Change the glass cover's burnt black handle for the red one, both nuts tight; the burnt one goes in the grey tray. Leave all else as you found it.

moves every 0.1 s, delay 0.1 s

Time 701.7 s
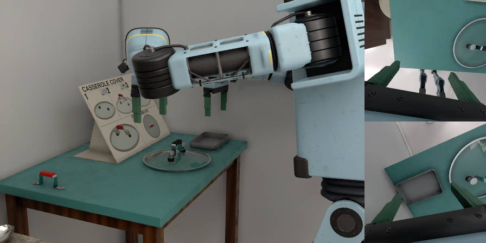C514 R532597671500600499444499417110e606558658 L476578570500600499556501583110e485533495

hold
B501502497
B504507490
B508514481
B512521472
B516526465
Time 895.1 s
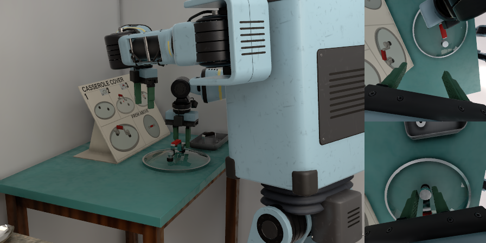C514 R499623644501600500598500478031e574556628 L467581629501600500554500416080e462526552

R500500500500461500500
R500500500499478500483
R500499500500494500500
R500500500500505500500
R500500500500513500500
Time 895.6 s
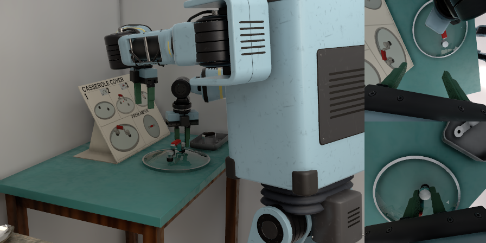C514 R499623644500600500597500525023e574555629 L467581629501600500554500416080e461526552

R500501500500519500500
R500501500500530500500
R500501500500541501500
R500501500500545501500
R500501500500546501500e500504499
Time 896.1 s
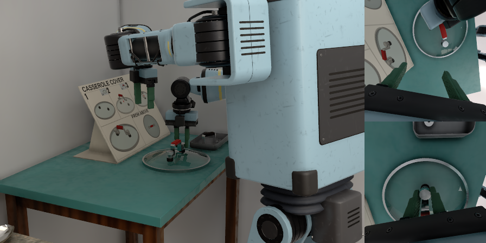C514 R499623644500600500596500471023e574556628 L467581629501600500554500416080e461526552

R500501500500546501500
R500501500500544501500
R500501500500533500500
R501501500500521500500
R501501500500510500500
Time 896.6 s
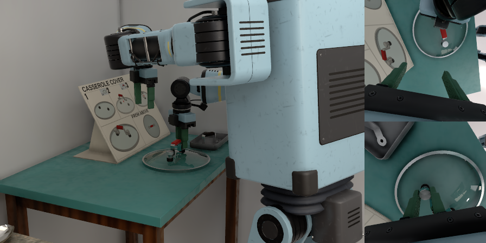C514 R499623644500600500552500415023e574558627 L467581629500600500554500416080e461526552

hold
hold
R500501500500477500510
R500501500500454500508
R500501500500445500500
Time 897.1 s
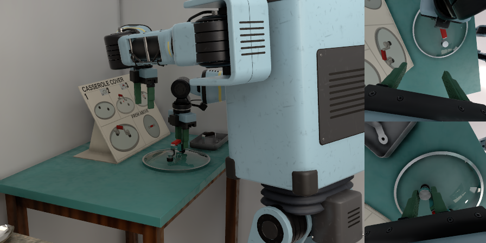C514 R499623644500600500566500425033e574558627 L467581629501600500554500416080e461526552

R500499500500445500500
R500500500500445499500
R499500500500447499500
R499499500500461500500
R500498500500479500483
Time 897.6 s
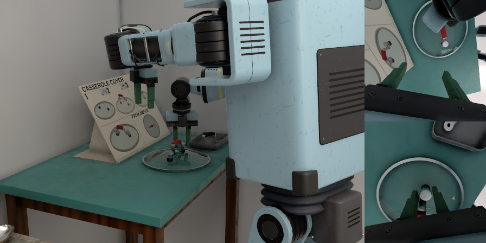C514 R499623644500600500599500515031e573555629 L467581629500600500554500416080e461526552

R501498501500494500500
R500500500500505500500
R500501500500513500500e501499501
R500501500500517500500
R500501500500515500500
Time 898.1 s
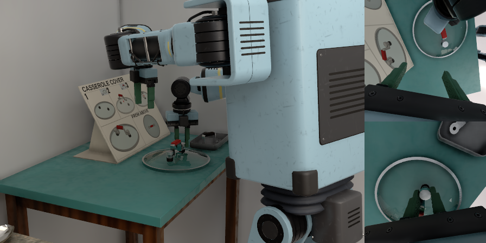C514 R499623644500600500599500514023e574555629 L467581629500600500554500416080e461526552

R500501500500512500500
R500501500500513500500
R500501500500514500500
R500501500500509500500
R500501500500504500500
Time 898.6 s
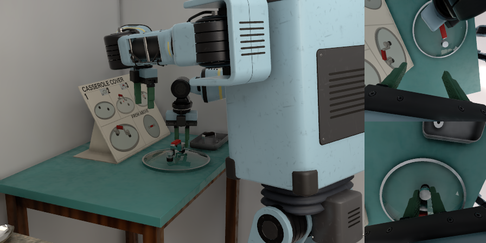C514 R499623644500600500600500491023e574555629 L467581629501600500554500416080e461526552

hold
hold
R500501500500501500510
R500501500500501500509
R500501500
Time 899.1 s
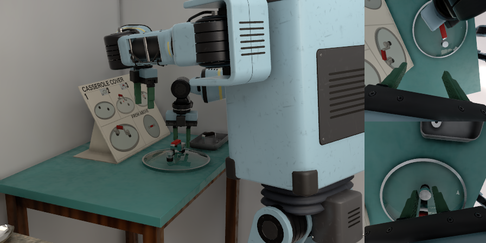C514 R499623644500600500599500490033e574556629 L467581629501600500554500416080e461526552

hold
R500493500
R500481500
R500468500
R501459499
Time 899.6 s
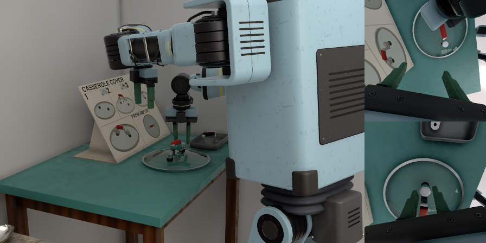C514 R499617644500600500599500489032e574555630 L467581629500600500554500416080e461526552

R505457496500500500500
R512458493
R516465490500500500540
R517472490500500500540e515492512
R515480490499500499540
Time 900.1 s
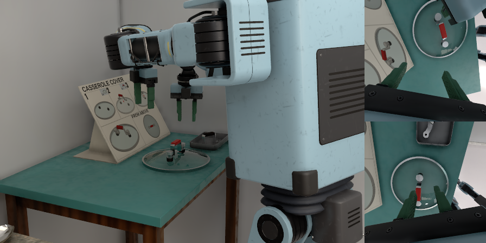C514 R504596641499600501599501489046e581549637 L467581629501600500554500416080e461526552

R511486493499500499526
R507492495
R503496498500500500500
hold
hold
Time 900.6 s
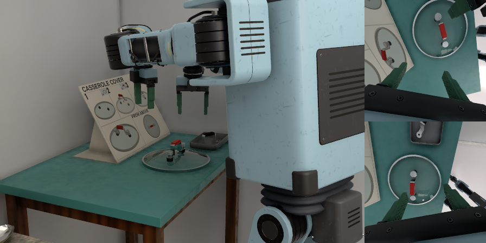C514 R509590638500600500599500489080e585547640 L467581629501600500554500416080e461526552

hold
hold
hold
hold
hold
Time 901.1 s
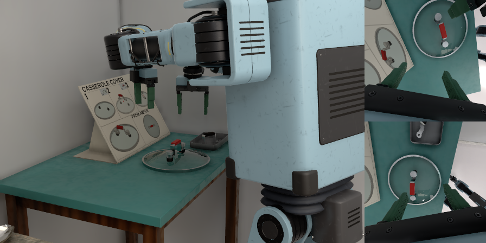C514 R509590638500600500599500489080e585547640 L467581629500600500554500416080e461526552

hold
hold
hold
hold
hold
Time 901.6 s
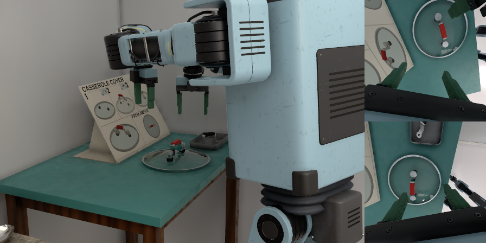C514 R509590638500600500599500489080e585547640 L467581629500600500554500416080e461526552

done
